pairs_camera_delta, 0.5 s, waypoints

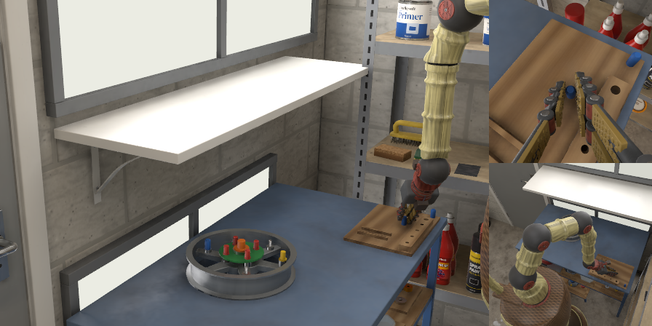R 478 156 1978, -5 50 86, 100 0 6, 14. Base. Camera 819, 2 -95 -32

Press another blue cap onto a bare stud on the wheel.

position x=-1 y=+0 z=-1 grip=-6 | base forward=+0 left=+0 turn_left=+0.0
